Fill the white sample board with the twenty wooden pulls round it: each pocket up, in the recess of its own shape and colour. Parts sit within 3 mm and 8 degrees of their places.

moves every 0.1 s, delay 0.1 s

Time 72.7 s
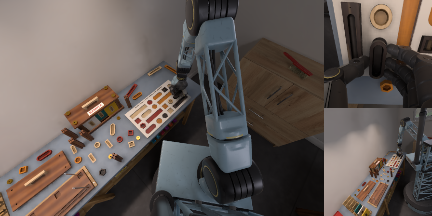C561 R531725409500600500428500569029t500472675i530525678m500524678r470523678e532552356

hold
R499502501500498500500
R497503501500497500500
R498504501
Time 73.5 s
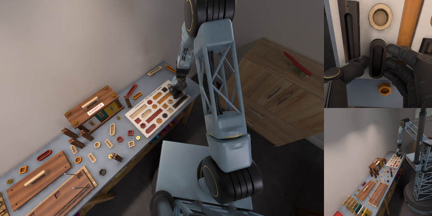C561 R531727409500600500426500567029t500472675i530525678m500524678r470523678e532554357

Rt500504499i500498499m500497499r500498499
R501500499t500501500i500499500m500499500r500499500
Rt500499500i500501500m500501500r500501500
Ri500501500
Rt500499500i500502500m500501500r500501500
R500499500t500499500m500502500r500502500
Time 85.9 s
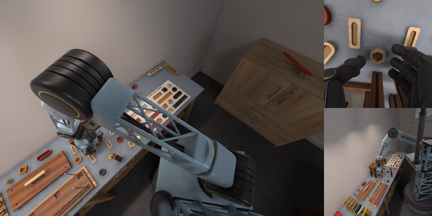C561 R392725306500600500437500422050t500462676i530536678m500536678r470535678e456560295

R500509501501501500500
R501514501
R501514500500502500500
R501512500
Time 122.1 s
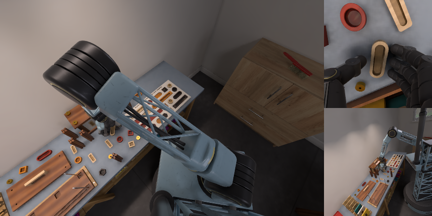C561 R412732334500600500402500479047t500464676i530534678m500534678r470534678e458561302

hold
Rt500504500i500497500m500497500r500496500
Rt500505500i500495500m500495500r500495500
Rt500505500r500495500
Rt500505500i500495500m500495500r500495500
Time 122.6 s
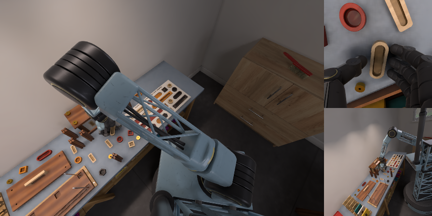C561 R412732334500600500402500479043t500466676i530532678m500532678r470531678e458561302

Rt500505500i500495500m500495500r500495500
Rt500505500i500495500m500495500r500495500
Rt500505500i500495500m500495500r500495500
Rt500501500i500499500m500495500r500495500
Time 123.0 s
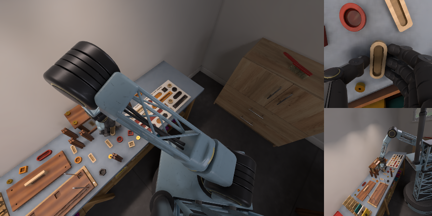C561 R412732334500600500402500479032t500471676i530526678m500526678r470526678e458561302

Rt500503499m500499500r500499500
Rt500507498i500498499m500498499r500498499
Rt500511496i500495498m500497498r500497498
Rm500496498r500496498
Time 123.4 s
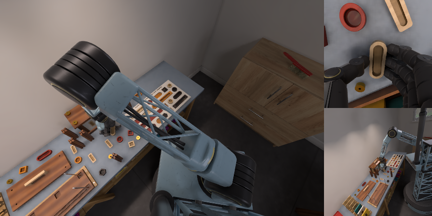C561 R412732334500600500402500479030t500471676i530526678m500525678r470525679e458561302

R501494500t500511497i500494499m500495499r500494499
R501484500r500494499
R508477500501503500500m500494499
R521478501500507500500t500509497i500494498r500494498
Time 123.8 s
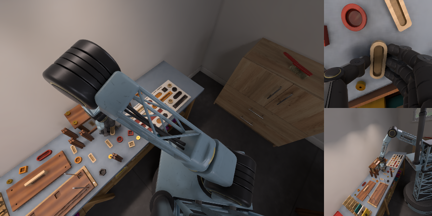C561 R413729334500600500402500479029t500473676i530526678m500525678r470525678e459559301

R538482504500513500500
R554484509500518500500
R564485514500523500500e527474508
R568487518499527500500e528477513
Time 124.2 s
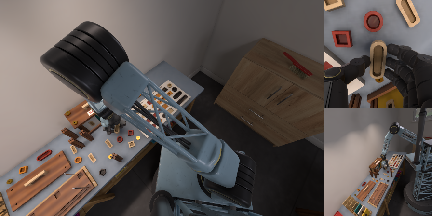C561 R426722336499600501400499495029t500473676i530525678m500525678r470524678e467549301

R567491526499529499500e528483519
R565496534499530499500e527490525
R560501540500530499500e524498529
R553505545500530499500e520504532
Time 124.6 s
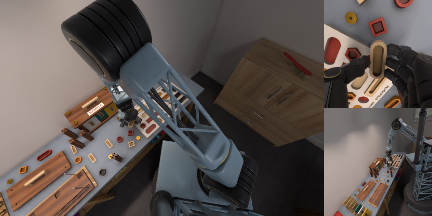C561 R452718346499600500406499534029t500473676i530525678m500525678r470524678e478542309

R542508544500526499500e514509530
R529510537500520500500e508512525
R517512525500513500500e502513518
R507513512e499512513
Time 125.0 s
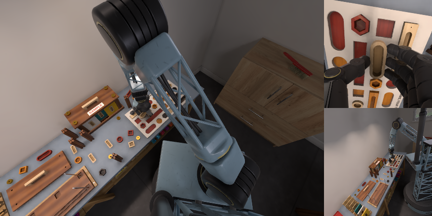C561 R469721363500600500424500565029t500473676i530525678m500525678r470524678e485545321

R501511504500502500500
R500506500
R500501500
hold
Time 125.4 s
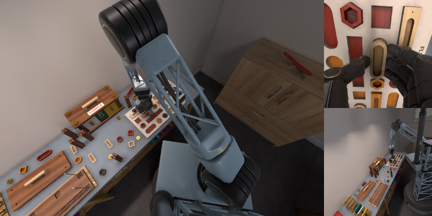C561 R471725366500600499428500570029t500473676i530525678m500525678r470524678e485548325

hold
R499503501500499500500
R498505502
R498506502500499500500
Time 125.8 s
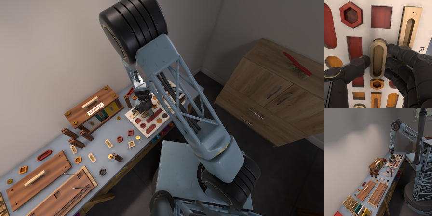C561 R471726366500600500428500569029t500473676i530525678m500525678r470524678e485548326

R499505501
R500503500
hold
hold
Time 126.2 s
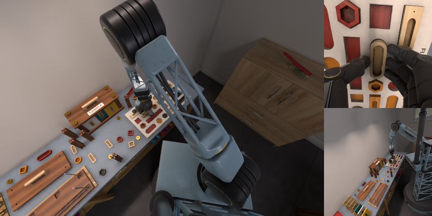C561 R470728367500600500427500569029t500473676i530525678m500525678r470524678e484550327

hold
R500500499t500505499i500497499m500497499r500497499
Rt500499500i500499500m500499500r500499500
R500499499i500501500m500501500r500501500
Rt500499500m500501500
Ri500502500m500502500r500502500
Rt500499500m500502500
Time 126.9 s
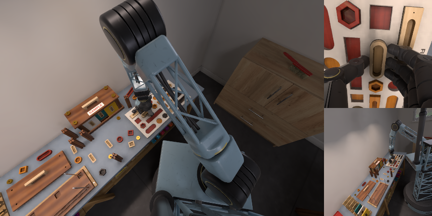C561 R470727366500600500427500569032t500471676i530526678m500526678r470526678e484550327

Rt500496500i500504500m500504500r500504500
hold
Rt500497500m500503500r500504500
hold
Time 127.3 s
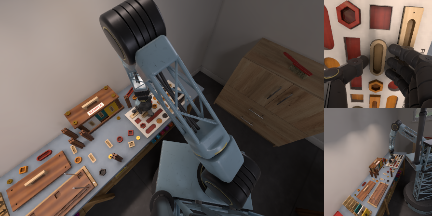C561 R470727366500600500427500569038t500468676i530530678m500529678r470529678e484550327

hold
R500490499t500498500i500503500m500503500r500503500
R498482497t500494500i500506500m500506500r500506500
R491479490501504500500t500493500i500507500m500507500r500506500
R483484481500508499500r500505500
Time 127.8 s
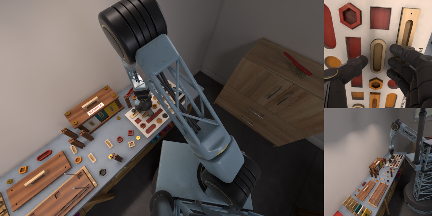C561 R470724366499600500427500569044t500466676i530533678m500533679r470533678e485547324

R472488467500512499500
R464490458500515500500
R459492452500517500500
R458495452500519500500
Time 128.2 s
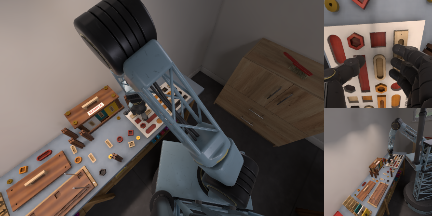C561 R460718355500600500439500579054t500460676i530538678m500538679r470537678e478543311

R457500450500519500500e468504446
R457504450500519500500
R457507450500518500500
R459509453500517500500
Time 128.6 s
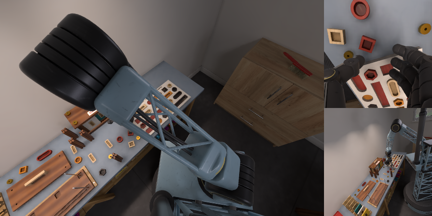C561 R443718335500600500461500592054t500460676i530538678m500538679r470538678e466544290

R467510461500514500500
R475510470500511500500
R485511483500507501500
R493512492
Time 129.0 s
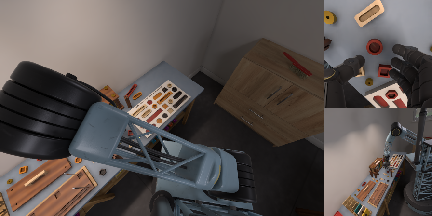C561 R430722319501600501481500598054t500460676i530538678m500538679r470538678e457550273

R499508498
hold
R500500500500500500500
hold
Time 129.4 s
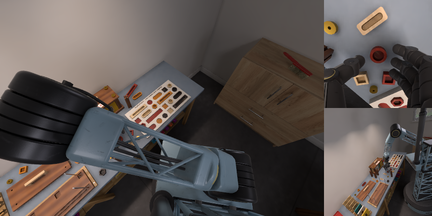C561 R428725316500600501484499599054t500460676i530538678m500538679r470538678e456552273

hold
R500504501
R500509501499500500500
R499514501
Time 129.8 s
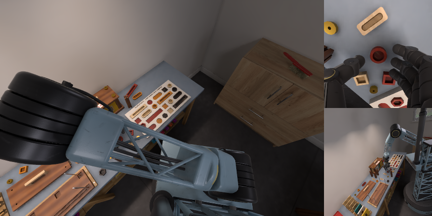C561 R428726316500600501484499599054t500460676i530538678m500538679r470538678e455552273

R499515501
R500512500
R501508500e497506503
R500504500e498503500
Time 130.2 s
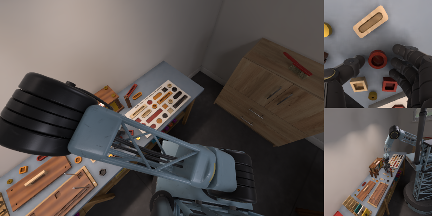C561 R427731317501600500484500599054t500460676i530538678m500538679r470538678e453557276

Re499501500
hold
hold
hold
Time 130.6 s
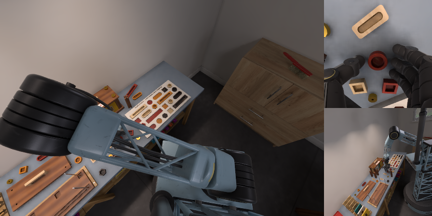C561 R427732317500600500484500599054t500460676i530538678m500538678r470537678e452557276

R500499499500501501500t500504500i500496500m500496500r500496500
Rt500508500i500493500m500493500r500493500
Rt500511500i500490500m500489500r500489500
Rt500503500i500499500m500498500r500498500
Rt500506498i500497499m500497499r500497499
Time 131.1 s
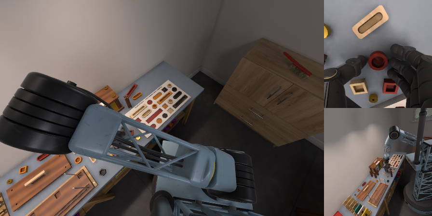C561 R427732316499600500485500599043t500466676i530532678m500532678r470532678e453557277

Rt500507498i500497499m500496499r500497499
hold
hold
Ri500498500m500493499r500498500
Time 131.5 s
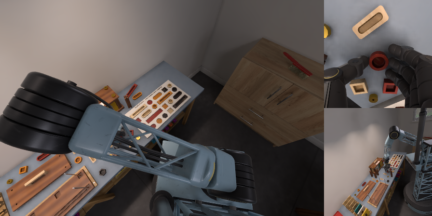C561 R427732317499600500485500599038t500470675i530528677m500531678r470528678e453557277

Ri500498500r500498500
Rt500505499m500492498
R500498500
R501489500i500499500r500499500
R504479502
R515475509500501500500
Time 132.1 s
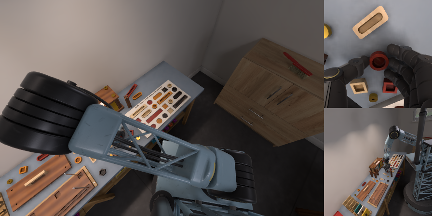C561 R427731316500600500485500599037t500471675i530526677m500531678r470525677e454556276

R528477519
R543480532500502499500e522480523
R550481542500503500500e525481532
R553484550500504500500
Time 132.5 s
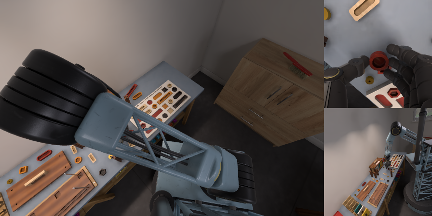C561 R437721323500600500486500599037t500471675i530525677m500531678r470525677e461547280

R551488555500504500500
R547493559500503499500
R542497562500503499500
R537502565500503499500e513511541
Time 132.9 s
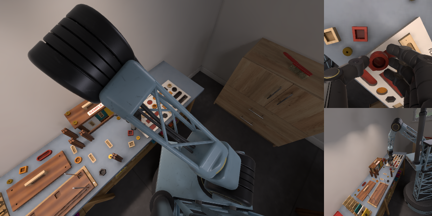C561 R457716345499600500491500600037t500471675i530525677m500531678r470525677e471542297

R534506567500504499500e510517541
R529509567e508521541
R524510566501503500500e508523541
R518510557501503500500e505523534
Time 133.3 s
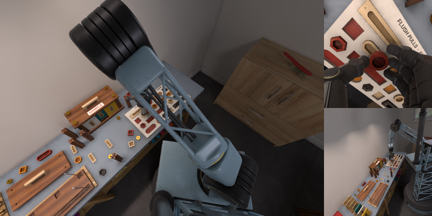C561 R470718372500600499496501600037t500471675i530525677m500531678r470525677e476548315

R512511544e503521527
R505513525e501517518
R502514511e500513512
R500509502e499507505
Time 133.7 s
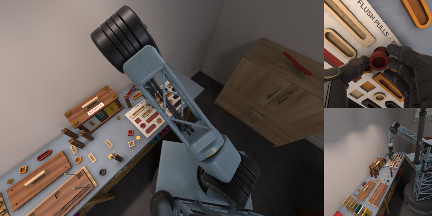C561 R476723390500600499498501600037t500471675i530525677m500531678r470525677e477557326

R500503500
hold
hold
hold
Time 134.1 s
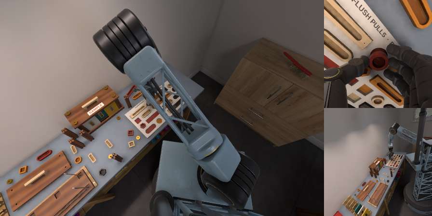C561 R475725391500600500498500600037t500471675i530525677m500531678r470525677e477559328

R499502500
R498505500
R499506500
R500505500
hold
